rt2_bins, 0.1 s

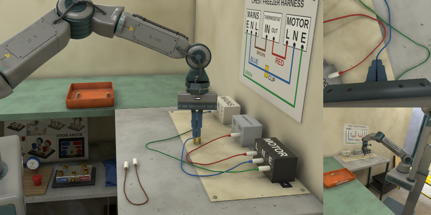R 654 -4 50, -4 -10 -99, -89 46 -1, 1. Camera 206 -810 444, 36 87 -33, 92 -39 0

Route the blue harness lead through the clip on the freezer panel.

0 129 127 127 128 127 130 254
